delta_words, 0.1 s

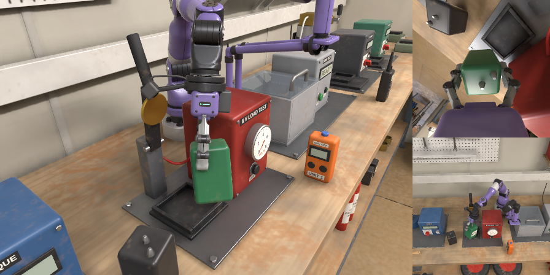R -20 275 433, -9 96 -27, -5 26 96, 66. Camera 1287, -2 48 88, 100 4 0

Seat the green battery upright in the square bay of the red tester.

R left 21 down 7 away 11 tipaway 2 ccw 18 tipleft 9 close 10
